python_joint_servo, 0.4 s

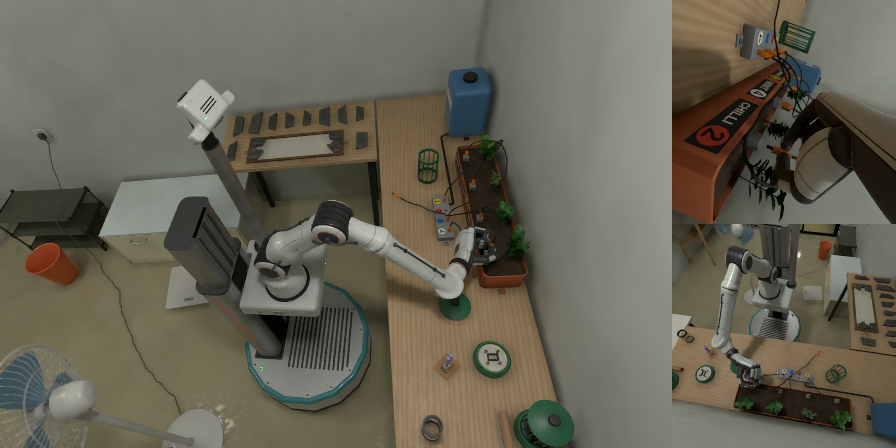R joints 8 37 97 -64 -75 -9, 797 125 160, 89 32 -33, -33 94 2, 0, tips 25 53 154, 26 78 156, 10 64 89, -14 61 80, -31 59 72. Torso joints 477. Base. Camera 503 -638 1402, -18 55 -81, 98 10 -14
arm.servo_j([0.145, 0.646, 1.697, -1.111, -1.301, -0.154])
arm.gripper.move(0.000)
arm.move_thumb(0.025, 0.053, 0.154)
arm.move_index(0.026, 0.078, 0.156)
arm.move_middle(0.010, 0.064, 0.089)
arm.move_ring(-0.014, 0.061, 0.080)
arm.move_little(-0.031, 0.059, 0.072)
torso.move(0.477)
base.move(0.000, 0.000, 0.000)

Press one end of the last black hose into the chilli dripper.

arm.servo_j([0.145, 0.673, 1.698, -1.093, -1.308, -0.180])
arm.move_thumb(0.028, 0.076, 0.141)
arm.move_index(0.031, 0.056, 0.141)
arm.move_middle(0.010, 0.064, 0.090)
arm.move_ring(-0.014, 0.062, 0.079)
arm.move_little(-0.031, 0.059, 0.073)
